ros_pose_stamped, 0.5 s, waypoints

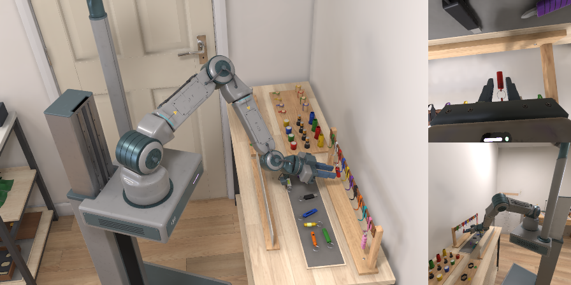R 605 323 98, 86 36 -35, -38 93 2, 27. Base. Camera 685 -926 1218, -30 73 -62, 94 32 -7
pose: {position: {x: 0.6054, y: 0.3227, z: 0.0982}, orientation: {x: -0.153, y: 0.807, z: 0.118, w: 0.557}}
gripper: {position: 0.0267}
base: {forward: 0.0000, left: 0.0000, turn_left: 0.000}

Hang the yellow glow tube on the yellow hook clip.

pose: {position: {x: 0.5835, y: 0.3091, z: 0.1216}, orientation: {x: -0.153, y: 0.808, z: 0.119, w: 0.557}}
base: {forward: 0.0003, left: 0.0000, turn_left: 0.000}
